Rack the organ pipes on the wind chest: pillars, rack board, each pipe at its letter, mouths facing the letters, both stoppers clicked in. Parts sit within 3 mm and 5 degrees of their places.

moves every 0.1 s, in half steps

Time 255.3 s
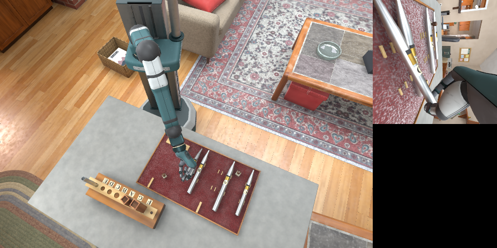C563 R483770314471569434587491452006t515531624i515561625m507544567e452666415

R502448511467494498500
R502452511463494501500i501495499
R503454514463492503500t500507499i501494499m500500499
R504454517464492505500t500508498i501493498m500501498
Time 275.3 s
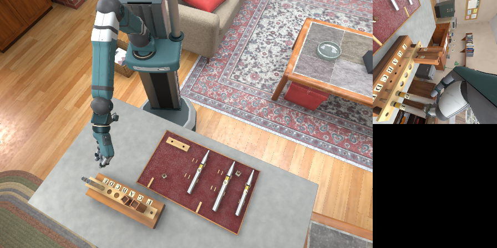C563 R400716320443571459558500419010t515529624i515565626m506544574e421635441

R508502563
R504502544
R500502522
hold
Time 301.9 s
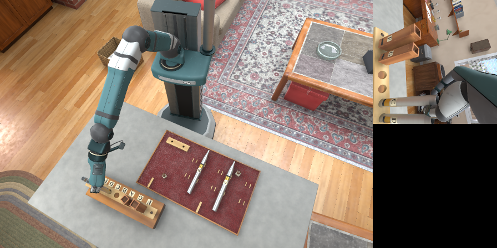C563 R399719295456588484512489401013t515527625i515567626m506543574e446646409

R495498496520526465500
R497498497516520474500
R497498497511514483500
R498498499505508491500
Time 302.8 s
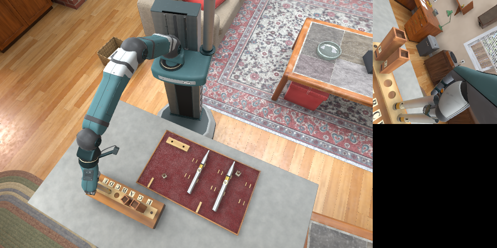C563 R399719295475597502494500400013t515527625i515567626m506543574e443653404

Ri500493500
Ri500496498
Rt501506498i501492497m500500498
Rt501509497i501491497m501500497
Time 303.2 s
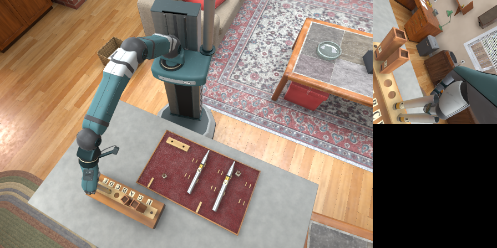C563 R399719295475597502494500400008t515529625i515561626m506544574e443653404

hold
R500500500t501510498i501491498m500500497
Rm500500497
Rt501509498m500500497
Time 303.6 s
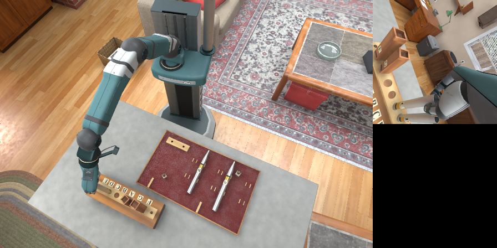C563 R399719295475597502494500400007t515530625i515561626m506544570e443653404

hold
R500500500499498502500m500500497
R501500503500494506500
R503500503500486511500
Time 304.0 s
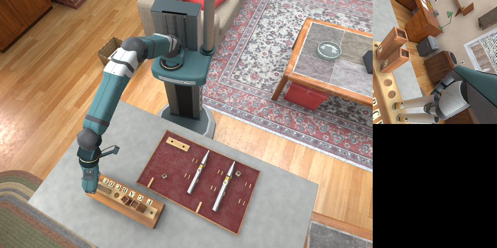C563 R399719295473596501496500400007t515530625i515561626m507544567e443652404

R503502503500480517500m500500497
R504502501499478521500
R506502502498476523500
R505502504497474525500m500501498
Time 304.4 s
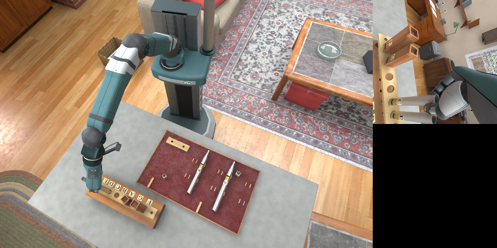C563 R399719295462592496509500400007t515530625i515561626m507544564e445649406

R503502503496476526500
R503504503494476528500
R503504503492478527500
R505504504492480527500
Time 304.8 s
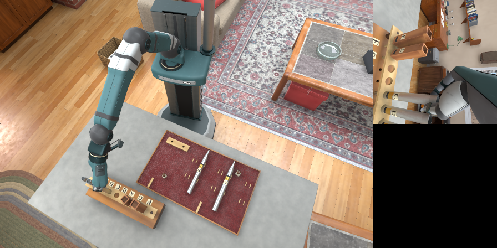C563 R399719295444581483529499404008t515531625i515561626m507545563e447646409

R505504504491480529500
R502504505489482528500
R500504504488486525500
R501504503490490520500
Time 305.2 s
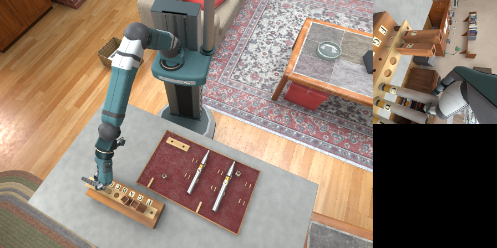C563 R400719296432567469541499409008t515531625i515561626m507545563e448643412

R502502501494492515500t499507498i501492498
R500502500496496509500t499505498i501495498m500500501
R500500500499498504500t499505499m500499503
Rm500499504
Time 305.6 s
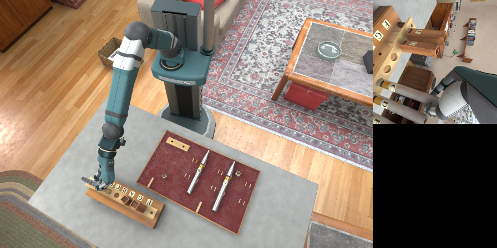C563 R400719295429560464545500411008t515530624i516561626m507545564e449643412

Ri501495499
hold
R499498502501502498500
R498498499503504493500
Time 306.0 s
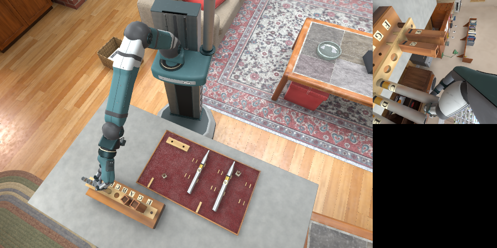C563 R400719296429561465544500410008t515530625i516561626m507544567e449643412

R498498499507506488500
R496496499509510482500
R496496499510512480500
R499496497508512479500
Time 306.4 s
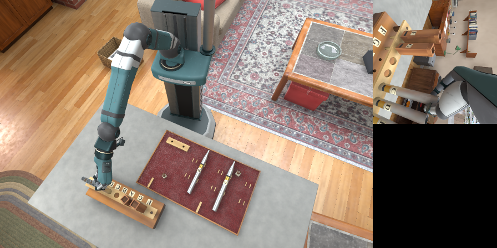C563 R399719295435571473539500408008t515530625i516561626m507544567e448644411

R499498497506510483500
R499498497505508487500
R498498499503506493500
R500498500501502496500
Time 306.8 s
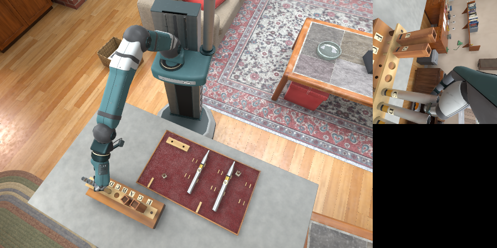C563 R399719295441578479533500406008t514530625i516561626m507544567e447645410

hold
R500500500
hold
Rt500503499i500497499
Rt501500500i500499500
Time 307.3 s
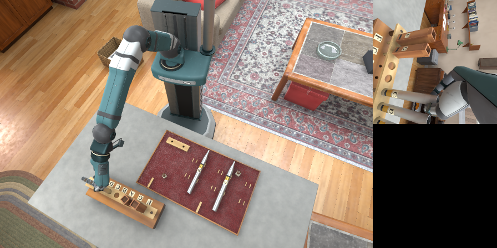C563 R399719295441578480533500405008t515530625i516562626m507544567e447645410

Rt500498500i500502500
Rt500496500i500504500
Rt500496500i500504500
Rt500498500i500504500m500500501
